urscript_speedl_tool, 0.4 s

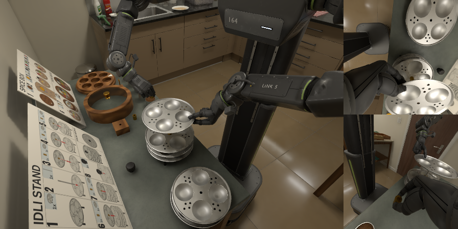R -102 502 700, 28 91 30, 72 0 -70, 7, tips 13 25 104, 13 49 105, 5 38 53, -9 36 47, -18 35 43. L 59 456 485, -95 28 14, -30 -95 -11, 0, tips 11 -33 104, 18 -43 105, 5 -45 103, -8 -32 49, -18 -35 43. Base. Camera 632, -2 67 75, 100 2 0

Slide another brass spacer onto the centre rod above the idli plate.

speedl(in_tool([-0.010, 0.011, -0.037, -0.26, -0.01, 0.58]), a=5) # right
rq_move(255) # right
set_thumb([0.000, 0.000, 0.000]) # right
set_index([0.000, 0.000, 0.000]) # right
set_middle([0.000, 0.000, 0.000]) # right
set_ring([0.000, 0.000, 0.000]) # right
set_little([0.000, 0.000, 0.000]) # right
speedl(in_tool([0.000, 0.000, -0.001, 0.00, 0.00, 0.00]), a=5) # left
rq_move(255) # left
set_thumb([0.000, 0.000, 0.000]) # left
set_index([0.000, 0.000, 0.000]) # left
set_middle([0.000, 0.000, 0.000]) # left
set_ring([0.000, 0.000, 0.000]) # left
set_little([0.000, 0.000, 0.000]) # left
set_base([0.000, 0.000, 0.000])
